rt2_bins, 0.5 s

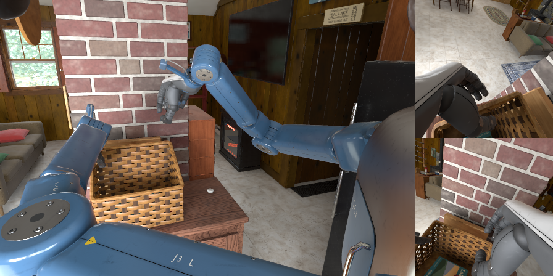R 758 -346 394, 40 7 -91, 65 -72 23, 27, tips 23 33 155, 24 100 156, 9 62 105, -14 57 94, -30 55 85. L 979 -216 211, 21 -72 -66, -78 -53 33, 53, tips 21 -28 177, 30 -102 178, 6 -102 178, -18 -103 172, -39 -103 155. Camera 282 407 617, 35 -88 -32, -93 -37 2

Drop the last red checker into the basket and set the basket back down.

0 128 128 128 128 128 128 204 128 128 128 128 128 128 128 128 128 128 128 128 128 128 128 102 155 185 128 128 128 153 128 127 128 128 128 128 128 128 128 128 128 128 128 127 128
